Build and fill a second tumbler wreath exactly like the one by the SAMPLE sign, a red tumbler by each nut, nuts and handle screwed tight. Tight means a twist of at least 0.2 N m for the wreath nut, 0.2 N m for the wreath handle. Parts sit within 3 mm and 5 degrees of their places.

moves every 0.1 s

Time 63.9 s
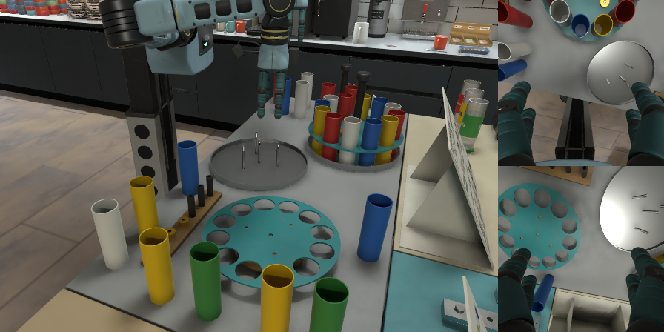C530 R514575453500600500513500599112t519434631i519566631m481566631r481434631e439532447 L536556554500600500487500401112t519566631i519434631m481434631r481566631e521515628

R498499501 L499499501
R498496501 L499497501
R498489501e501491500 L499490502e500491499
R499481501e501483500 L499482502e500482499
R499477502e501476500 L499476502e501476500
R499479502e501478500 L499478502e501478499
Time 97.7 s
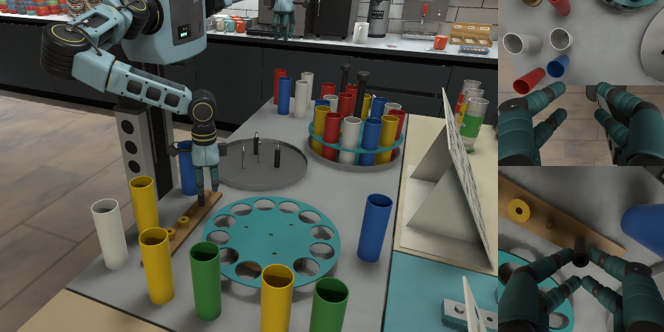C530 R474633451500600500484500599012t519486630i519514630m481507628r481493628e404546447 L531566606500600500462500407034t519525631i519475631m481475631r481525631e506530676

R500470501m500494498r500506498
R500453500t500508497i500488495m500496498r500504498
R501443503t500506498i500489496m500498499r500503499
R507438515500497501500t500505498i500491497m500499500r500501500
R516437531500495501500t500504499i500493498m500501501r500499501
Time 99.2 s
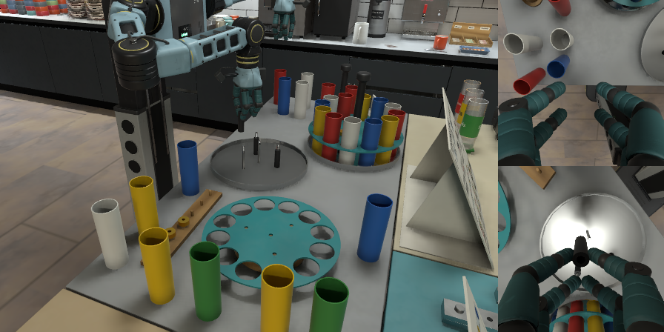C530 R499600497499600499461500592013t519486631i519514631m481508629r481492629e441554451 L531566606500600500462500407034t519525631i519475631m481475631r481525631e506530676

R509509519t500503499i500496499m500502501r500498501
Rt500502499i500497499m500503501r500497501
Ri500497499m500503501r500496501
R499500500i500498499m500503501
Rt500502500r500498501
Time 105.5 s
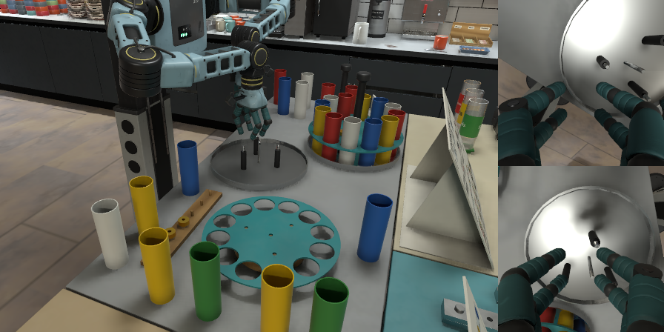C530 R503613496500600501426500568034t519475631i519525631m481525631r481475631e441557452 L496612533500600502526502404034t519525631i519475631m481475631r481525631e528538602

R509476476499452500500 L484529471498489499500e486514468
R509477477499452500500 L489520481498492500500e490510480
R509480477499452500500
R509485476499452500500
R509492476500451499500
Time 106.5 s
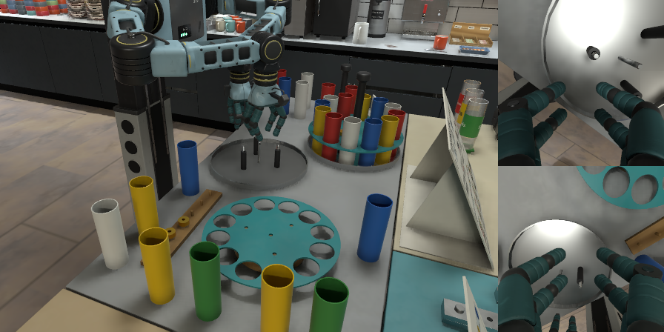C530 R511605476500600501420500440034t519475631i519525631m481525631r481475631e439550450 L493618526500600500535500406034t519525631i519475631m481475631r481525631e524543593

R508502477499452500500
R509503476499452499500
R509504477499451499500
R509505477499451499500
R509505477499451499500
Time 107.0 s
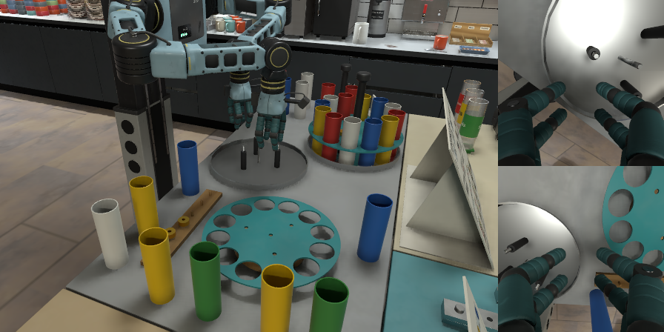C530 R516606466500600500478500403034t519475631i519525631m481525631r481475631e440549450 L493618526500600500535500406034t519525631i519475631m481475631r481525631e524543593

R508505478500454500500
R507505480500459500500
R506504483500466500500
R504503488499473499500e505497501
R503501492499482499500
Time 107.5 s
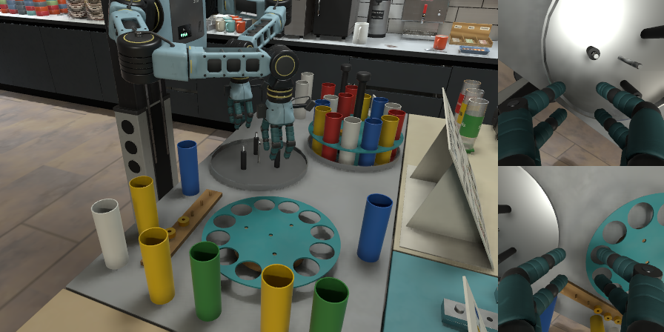C530 R519609458500600501530501404034t519475631i519525631m481525631r481475631e443549451 L493618526500600500535500406034t519525631i519475631m481475631r481525631e524543593

R501500497499490499500
hold
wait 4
R500499502
R500498503
hold
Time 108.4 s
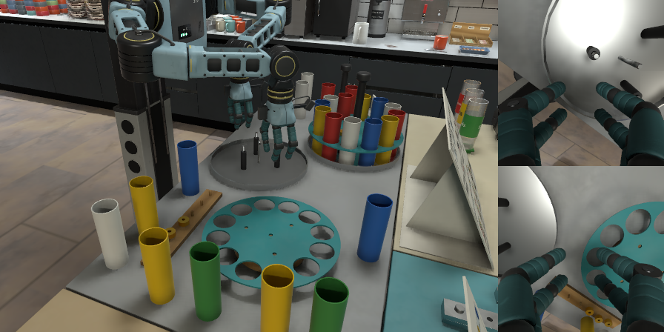C530 R519609457500600500535500406034t519475631i519525631m481525631r481475631e443549451 L493618526500600500535500406034t519525631i519475631m481475631r481525631e524543593

hold
R499499502
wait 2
B501498500
B504491500
B510481500
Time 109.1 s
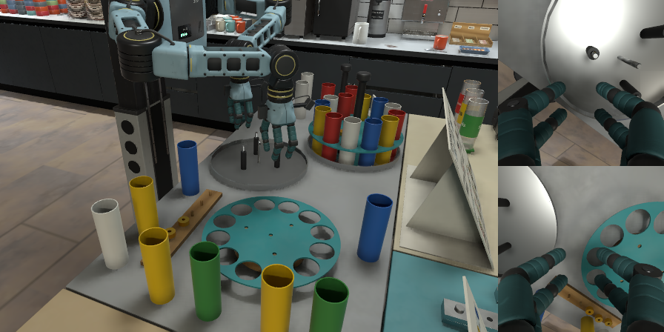C530 R519608457500600500535500406034t519475631i519525631m481525631r481475631e443549449 L493618526500600500535500406034t519525631i519475631m481475631r481525631e524543592

B515471500
B520462500
B524454501
B527447501
B529442501
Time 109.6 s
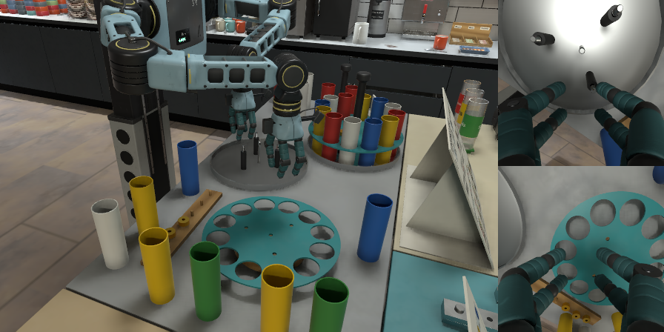C530 R522609434500600500535500406034t519475631i519525631m481525631r481475631e445549427 L496618503500600500535500406034t519525631i519475631m481475631r481525631e526543570

B531439500
B532438501
B531439501
B530442501
B528446500
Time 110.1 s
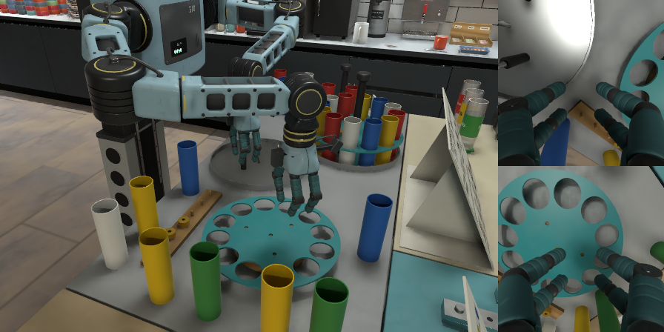C530 R525609399500600500535500406034t519475631i519525631m481525631r481475631e449549392 L499619468500600500535500406034t519525631i519475631m481475631r481525631e529543535

B525451500
B521458501
B517467501
B512477500
B506488500
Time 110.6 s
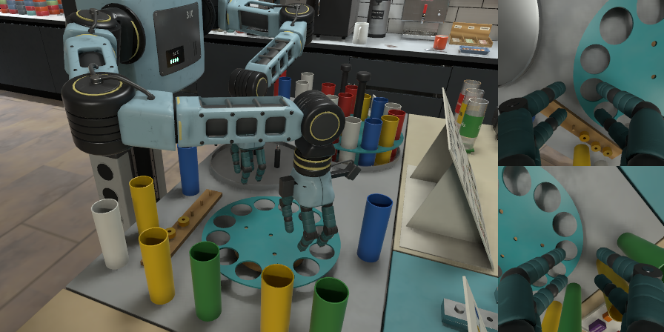C530 R527609377500600500535500406034t519475631i519525631m481525631r481475631e451548370 L501619445500600500535500406034t519525631i519475631m481475631r481525631e532543514

hold
hold
hold
hold
hold
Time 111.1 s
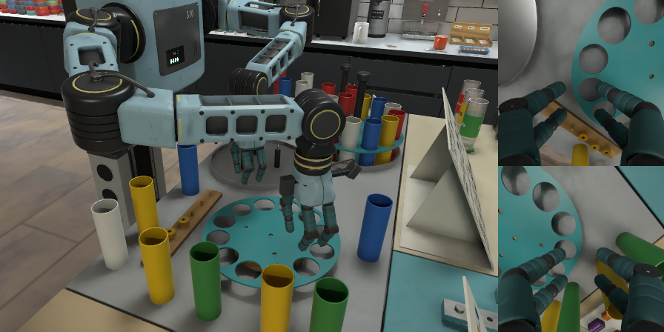C530 R527608377500600500536500407034t519475631i519525631m481525631r481475631e451549369 L501618446500600500535500406034t519525631i519475631m481475631r481525631e531543512

hold
hold
hold
R499511507 L500505508
R498524510500501500500 L501512512500501500500
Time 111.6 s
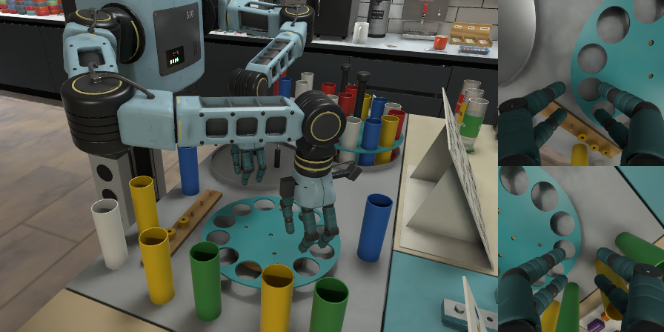C530 R527609377500600500535500406034t519475631i519525631m481525631r481475631e451549369 L501619446500600500535500406034t519525631i519475631m481475631r481525631e531543513

R498540510 L501522512
R499547507 L501529508
R499552503 L500533504
R499552502 L500534502
R499547501 L499534501
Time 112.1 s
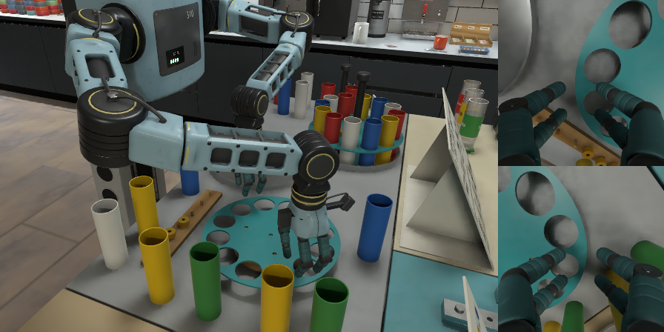C530 R527628379500600500535500406034t519475631i519525631m481525631r481475631e453556372 L501630448500600500534500406034t519525631i519475631m481475631r481525631e531548513

R499540501 L499533501
R499529501 L499527501
R499519501 L499520502
R499510501 L500511502
R499504501
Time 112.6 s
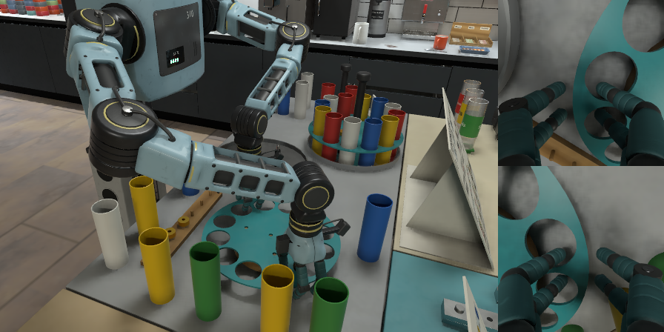C530 R527640379500600500535500406034t519475631i519525631m481525631r481475631e455560374 L501641448500600500534500406034t519525631i519475631m481475631r481525631e529554512

hold
hold
hold
Rt500505500i500494499m500495500r500505500 Lt500495500i500505500m500505500r500495500
hold
Rt500505500i500494500m500495500r500505500 Lt500495500i500505500m500505500r500495500
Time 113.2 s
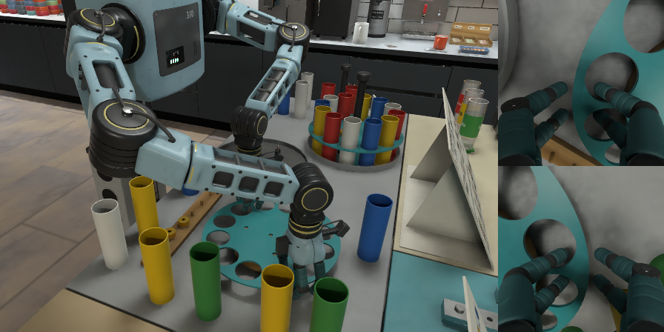C530 R527641379500600500535500406027t519479631i519522631m481522631r481478631e455561374 L501641448500600500534500406027t519521631i519478631m481478631r481522631e529554512

Rt500505500i500495500m500495500r500505500 Lt500495500i500505500m500505500r500495500
Rt500505500i500496500m500495500r500505500 Lt500495500i500505500m500505500r500495500
Rt500505500i500495500m500495500r500505500 Lt500495500i500505500m500505500r500495500
Rt500505500i500495500m500495500r500505500 Lt500495500i500505500m500505500r500495500
Rt500505500i500495500m500495500r500505500 Lt500495500i500505500m500505500r500495500
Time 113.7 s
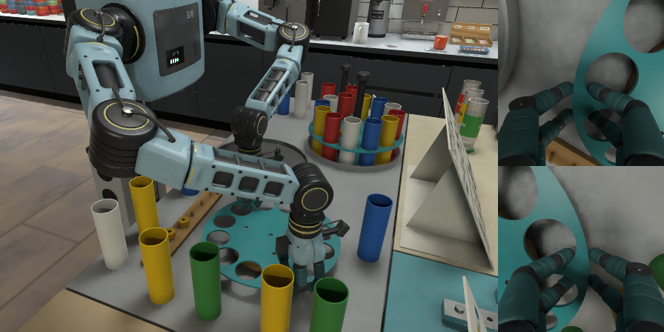C530 R527641379500600500535500406014t519485631i519515631m481515631r481485631e455561374 L501641448500600500534500406013t519514631i519485631m481485631r481515631e529554512

Rt500499500i500495500m500495500r500505500 Lt500499500i500505500m500505500r500495500
Rt500506498i500492497m500492497r500508497 Lt500499500i500501500m500501500r500499500
Rt500517492i500476488m500476488r500523488 Lt500489495i500516493m500516493r500485493
Rt500525486i500466477m500466477r500534477 Lt500478489i500530482m500530482r500470482
Rt500515492i500477486m500477486r500523486 L499499501t500473483i500539472m500538472r500462472
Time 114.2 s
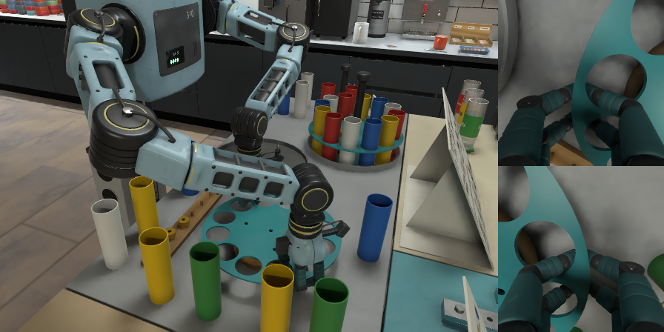C530 R527641379500600500535500406000t519494628i519504627m481505628r481495628e455561374 L501641448500600500534500406000t519505628i519495628m481495628r481505628e529554512

Rt500514493i500479487m500478487r500522487 Lt500482489i500528480m500528480r500472480
R499491502t500495502i500504502m500504502r500496502 L500492502t500487493i500522487m500522487r500479487
R499478503500501500500t500502499i500493497m500492497r500507497 L501479503t500502501i500502500m500502500r500498500
R496464507500504500500t500510495i500482490m500482490r500518490 L506465509500504500500t500494498i500513494m500513494r500488494
R491454513500509500500t500513494i500480488m500479488r500521488 L513454519500509500500t500487493i500523486m500524486r500477486
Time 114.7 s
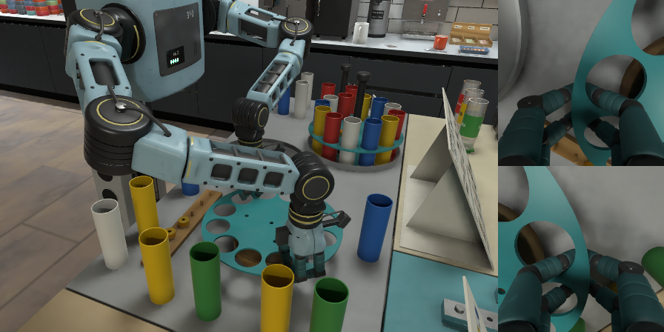C530 R527636379500600500533500406000t519493628i519505628m481505629r481494628e453559373 L502636449500600500534500406000t519506628i519494629m481494629r481506628e531551514

R486450520500514500500i500480488m500479487r500521488 L521449528500514500500t500482489i500528480m500529480r500472480
R484448524500516500500t500495502i500504502m500503501r500496502 L525448532500517500500t500501503i500494503m500495503r500506503
R483448526500517501500t500505498i500489495m500488494r500511495 L527448533500518500500t500505503i500497502m500498502r500503502
R483447527500518501500t500515492i500475484m500474483r500526484 L528448532501518500500t500494497i500514493m500514493r500487494
R481453530500519501500t500522486i500467474m500466474r500534474 L530453533501519500500t500483489i500530480m500530480r500471481
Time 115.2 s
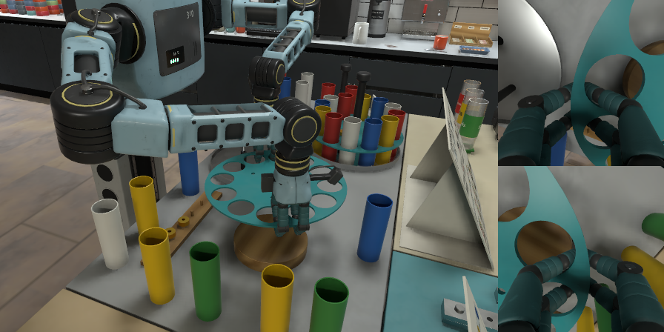C530 R520613389501600499510499400000t519494628i519504628m481505629r481495629e447552368 L513613462500600499510499400000t519506629i519494629m481494630r481505629e537538530

R479460534501521501500t500499502i500506502m500505502r500495502 L532460534501521500500t500477484i500535472m500536471r500466473
R477471541501523501500t500499503i500506503 L536470536501523500500t500479486i500533474m500534473
R475480547501525501500m500505502 L539479537501526500500i500534474m500535473r500467474
R475488548500525501500t500502501 L540487536501526500500e497491541
R477492546500524501500t500506497i500489495m500489495r500510496 L536491532501524500500t500503502i500500501m500501500r500500501
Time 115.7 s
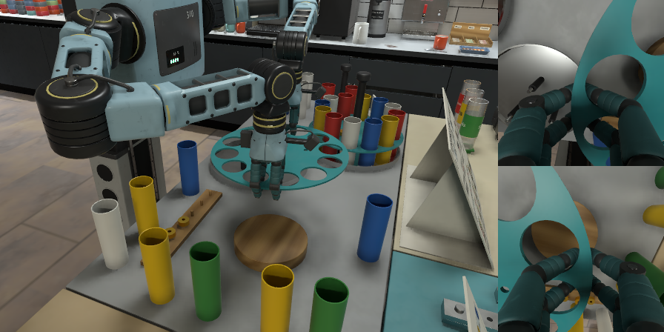C530 R510603406501600499477500403000t519494631i519510631m481511631r481491630e444549367 L528603477500600499476499403000t519505628i519495629m481495629r481504629e538532549

R481494540501520501500t500516490i500473484m500473484r500526485e509500503 L530494526501520500500t500493497i500515492m500517491r500485492
R486495533501516501500t500523484i500463472m500463473r500536473 L523495519500515500500t500483490i500529480m500530479r500472480
R490496523501510501500t500522484i500464472m500465473 L515497513500511499500t500478485i500535472m500536471r500466472
Rt500522485 Lt500500502i500496502m500497501r500504502
R497498505500502500500 Lt500498500i500508497m500509496r500493497
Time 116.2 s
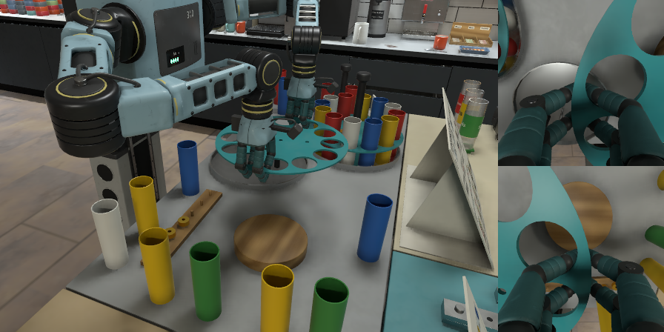C530 R505601416500600500460500409000t519497628i519506630m481506629r481496628e446549368 L535602483500600499459499409000t519506630i519494630m481493630r481506630e536530558

Rt500503499i500490496m500491496r500507497 Lt500488493i500523486m500524485r500478486
Rt500512493i500476485m500477486r500521487 Lt500478485i500536472m500536472r500465473
Rt500521486i500464472m500466473r500533474 L499499501t500478485i500535471m500536471r500465472
Rt500522485m500465473 Li500535471m500536471
B497505498
B492514493
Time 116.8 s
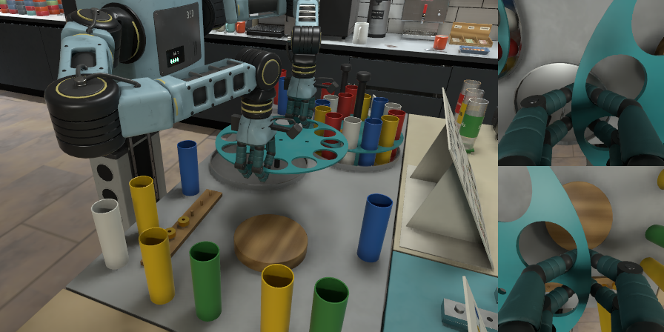C530 R505601416500600500459500409000t519497628i519506630m481506629r481496629e446549368 L535602483500600500459500409000t519505628i519496630m481495630r481504629e536530559

L499499502500500500500 B487526488
B482536484
B477545480
B474552477
B471558474
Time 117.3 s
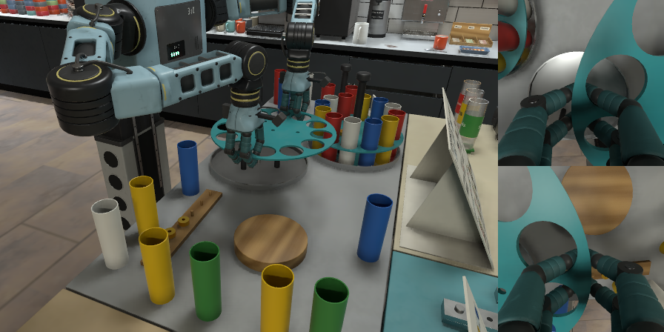C530 R499601434500600500454500411000t519497628i519506630m481506629r481496629e437549389 L533602499500600500453500412000t519505628i519496630m481495630r481504629e538530574

B470561472
B469563471
B469562472
B470560474
B472555476
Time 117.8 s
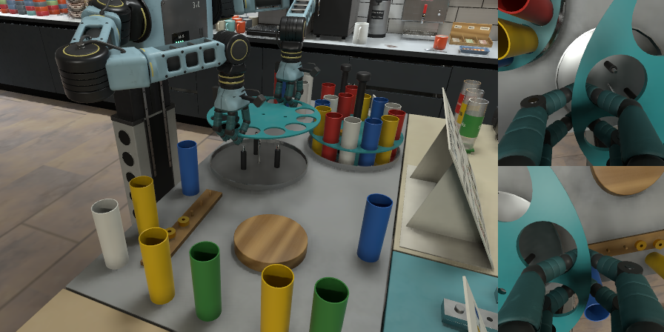C530 R490601462500600500445500416000t519497628i519506630m481506629r481496629e424549424 L531602524500600500445500417000t519505628i519496630m481495630r481504629e543530597

L499499500 B476549478
B480541481
B484531486
B489521491
B494510495
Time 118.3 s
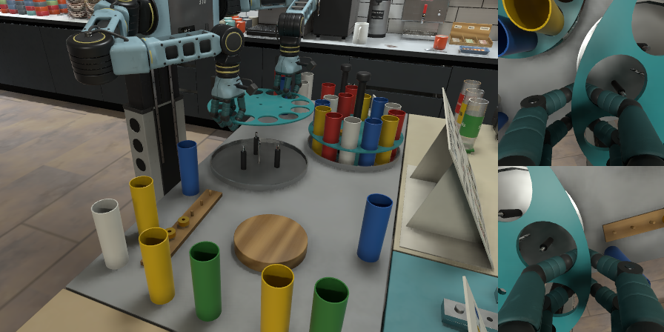C530 R487601481500600499440499420000t519497628i519506630m481506629r481496629e419549446 L531602540500600500440500420000t519505628i519496630m481495630r481504629e548530612

hold
hold
hold
hold
hold
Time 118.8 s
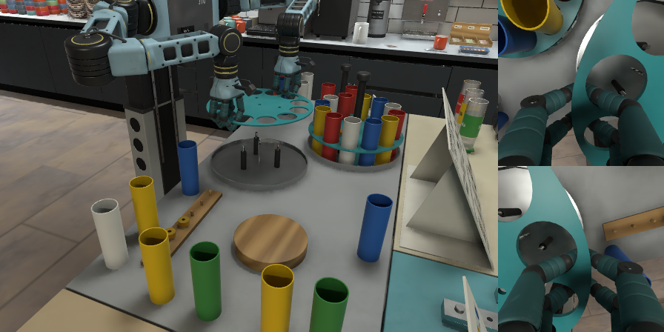C530 R486601480500600500440500420000t519497628i519506630m481506629r481496629e418549447 L531602539500600500440500420000t519505628i519496630m481495630r481504629e548530613

hold
hold
hold
R500512501 L500512501
R500525502 L500525503
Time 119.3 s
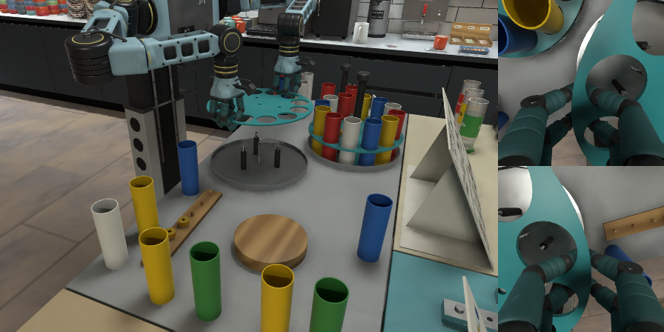C530 R486602481500600500440500420000t519497628i519506630m481506629r481496629e418549447 L531602540500600500440500420000t519505628i519496630m481495630r481504629e548531613

R500538503 L500538503
R500543502 L500543502
R499546501 L499546501
R499546501 L499546501
R498542501 L499542501
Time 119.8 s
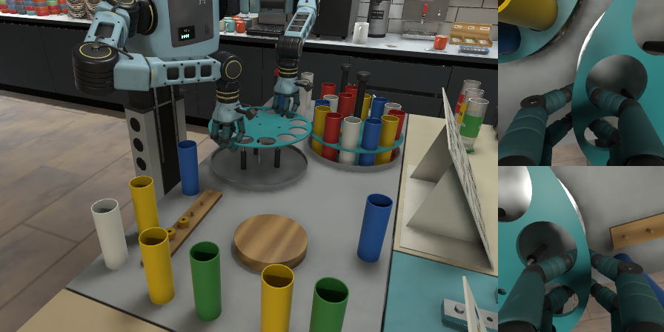C530 R487620481499600500440500420000t519497628i519506630m481506629r481496629e418556448 L531620540500600500440500420000t519505628i519496630m481495630r481504629e548539610

R499537501 L499537501
R499528501 L498528501
R499520501 L499520501
R499511501 L499511501
hold
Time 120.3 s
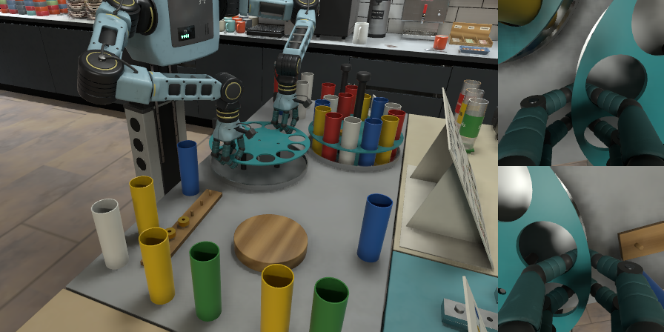C530 R487631481500600500440500420000t519497628i519506630m481506629r481496629e419560450 L531632540500600500440500420000t519505628i519496630m481495630r481504629e548545608

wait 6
R499499500
hold
hold
R500501500 L499501501
R500503501 L500503501
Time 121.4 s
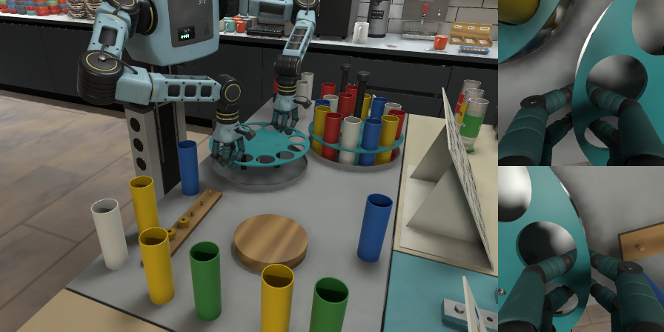C530 R487632481500600500440500420000t519497628i519506630m481506629r481496629e419560450 L531633540500600500440500420000t519505628i519496630m481495630r481504629e548545607

R500505501 L500505501
R499506501 L500507501e500500497
R499507501 L499508501
R499507501 L499507501
R499505501 L499505501
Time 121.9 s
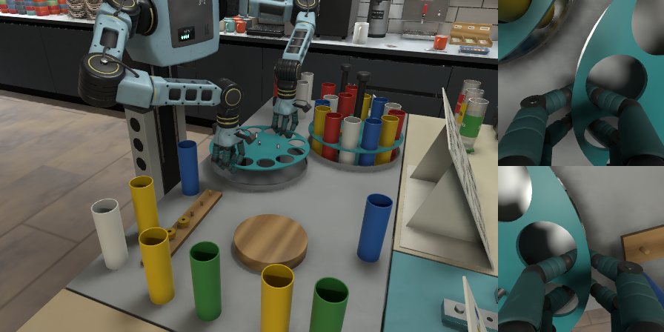C530 R487635481500600500440500420000t519497628i519506630m481506629r481496629e419562450 L531635540500600500440500420000t519505628i519496630m481495630r481504629e548546606

hold
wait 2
R499500500t500517490i500472481m500473481r500526482 Lt500480487i500534472m500535472r500466473
Rt500506497i500490495m500490495r500510495 Lt500490494i500523484m500524484r500478485
Rt500499500i500501500m500501500r500499500 Lt500511501i500495498m500496498r500505499
Rt500497500i500503500m500503500r500497500 Lt500524503i500474502m500475501r500526502
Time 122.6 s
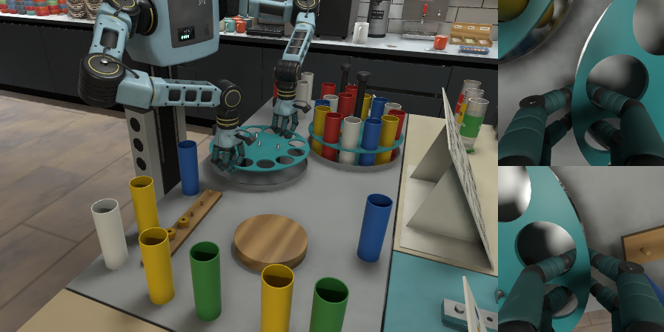C530 R486636481500600500440500420000t519495629i519507630m481507630r481495629e419562450 L531636540500600500440500420000t519508628i519496629m481494630r481505629e548546606

Rt500494500i500506500m500506500r500493500 Lt500525503i500471502m500473501r500528502
Rt500482501i500517500m500517500r500481501 Lm500478502
Rt500482502i500517501m500517501r500482502 Lt500508500
Rt500486502r500486501
Rr500493501 Lm500498500
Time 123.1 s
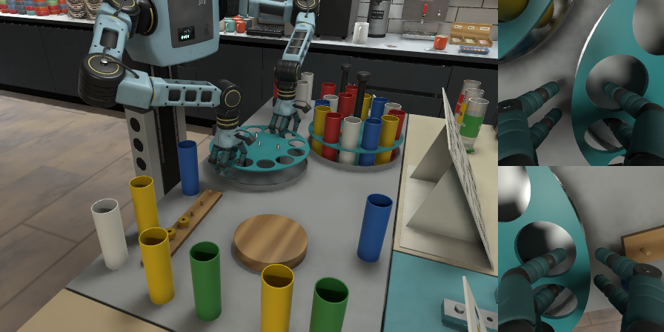C530 R486636481500600500440500420034t519475631i519525631m481525631r481476631e419562450 L531636540500600500440500420049t519533631i519467631m481468631r481533631e548546606

Ri500503500r500496500
R500498501t500498500 L500498501
R500489501501500500500t500499500m500501500 L500489501
R500478501 L499478501
R499467501 L499466501
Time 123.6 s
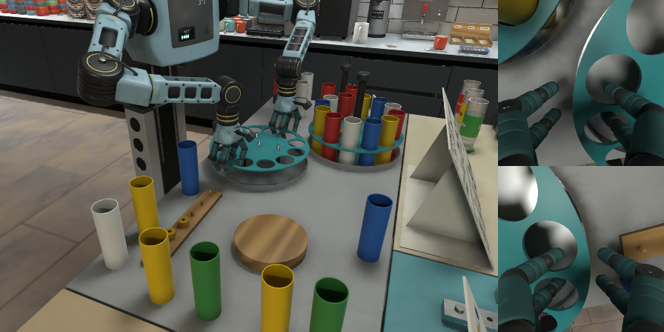C530 R487632481500600500440500420038t519473631i519527631m481526631r481473631e419561450 L531632540500600500440500420050t519533631i519467631m481467631r481533631e548545607

R498459499500501500500 L499458504
R495448491500507500500e491476493 L504448516
R490439482500514500500 L509441530
R485440471500523501500 L512435542501501501500
R480448464500529501500 L513433547
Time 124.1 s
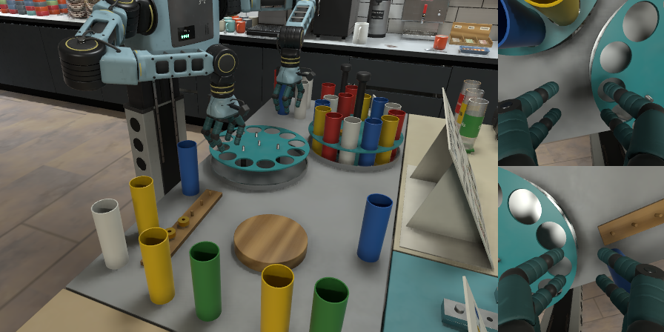C530 R484610475501600500428501431038t519473631i519527631m481527631r481473631e413552447 L534609549500600499439499420050t519533631i519467631m481467631r481533631e548535620

R476466455500536501500 L513433548
R472481449500541501500 L513433548
R471493445500545501500 L513433547
R470499444500545501500 L513434547
R470508444500545501500 L512439543
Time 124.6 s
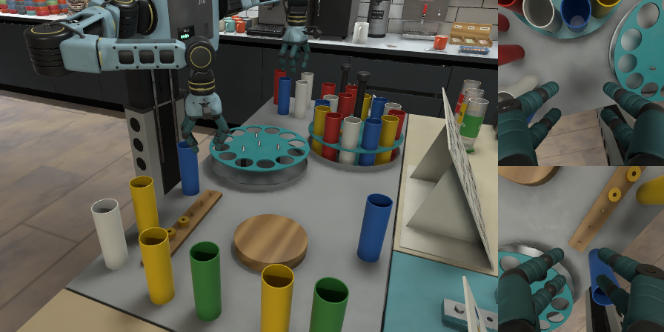C530 R473604453500600501401501484038t519473631i519527631m481527631r481473631e398545448 L539582569500600499439499421050t519533631i519467631m481467631r481533631e539529644

R470518445500545501500 L511447538
R472531448499543501500 L508458530502499500500
R475542453499539501500 L506468523
R482550467499527500500 L503481514
R490552483
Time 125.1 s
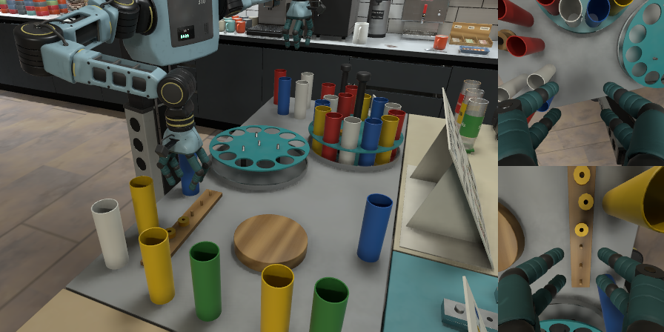C530 R464618434500600502407499537038t519473631i519527631m481527631r481473631e391545450 L541567579500600500440500420050t519533631i519467631m481467631r481533631e533528654

R496546495
R499536501 L500499502
R500522502
hold
hold
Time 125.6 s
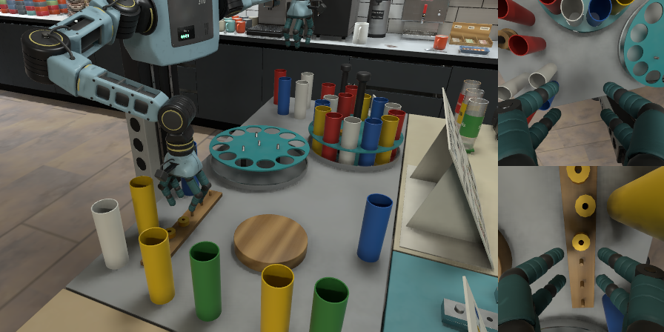C530 R463630433500600501408500538038t519473631i519527631m481527631r481473631e393549449 L542567580500600500440500420050t519533631i519467631m481467631r481533631e533528654

hold
hold
R499508501
R499516501
R499521502
R499520502
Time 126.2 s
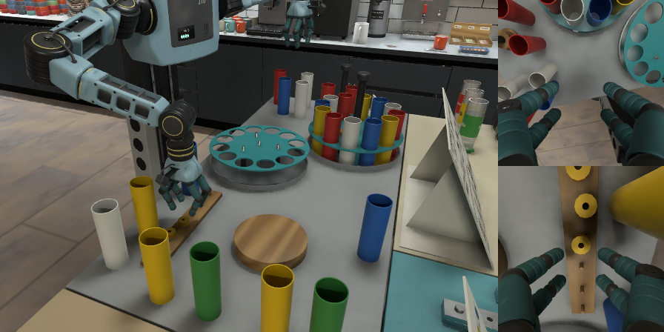C530 R463634433500600501408500538038t519473631i519527631m481527631r481473631e394551449 L542567580500600500440500420050t519533631i519467631m481467631r481533631e533528654

R499518501
R499517501
R500516501
R499514501
hold
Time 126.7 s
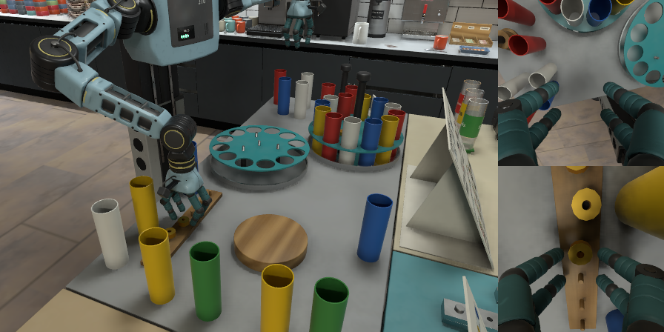C530 R463642433500600501408500538038t519473631i519527631m481527631r481473631e396553449 L542567580500600500440500420050t519533631i519467631m481467631r481533631e533528654

R500504500
hold
hold
R499499501
hold
Rt500512500i500488500m500489500r500511500
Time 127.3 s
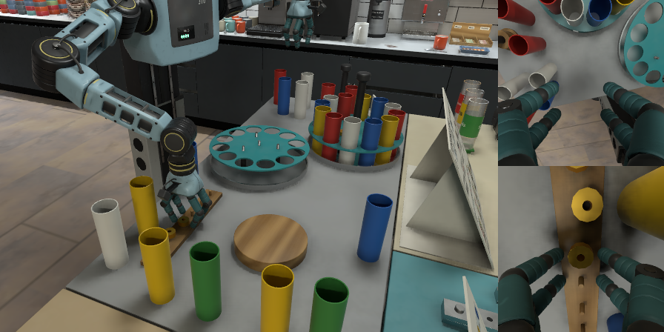C530 R463643433500600500408500538037t519474631i519527631m481526631r481473631e396554449 L542567580500600500440500420050t519533631i519467631m481467631r481533631e533528654

hold
Rt500503500i500498500m500498500r500503500
Rt500511495i500483493m500483494r500515494
Rt500521489i500468483m500468484r500531484
Rt500529485i500458475m500458475r500540476
